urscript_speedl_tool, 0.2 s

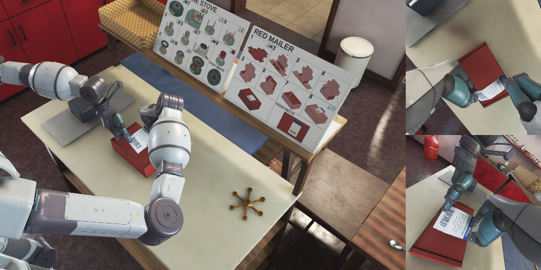R -215 1147 1009, -1 100 2, -65 -2 76, 7, tips 21 38 153, 24 78 155, 9 54 93. L -312 1159 964, 62 53 -58, 39 -85 -36, 0, tips 21 -49 153, 26 -64 155, 9 -56 78. Base. Camera 1302, 0 76 65, 100 0 0

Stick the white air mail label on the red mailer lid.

speedl(in_tool([0.030, 0.027, 0.032, 0.00, 0.00, 0.00]), a=5) # right
rq_move(239) # right
set_thumb([0.000, 0.000, 0.000]) # right
set_index([0.000, 0.000, 0.000]) # right
set_middle([0.000, 0.000, 0.000]) # right
speedl(in_tool([-0.002, -0.050, 0.027, 0.00, 0.00, 0.00]), a=5) # left
rq_move(255) # left
set_thumb([0.000, 0.000, 0.000]) # left
set_index([0.000, 0.000, 0.000]) # left
set_middle([0.000, 0.000, 0.000]) # left
set_base([0.000, 0.000, 0.00])
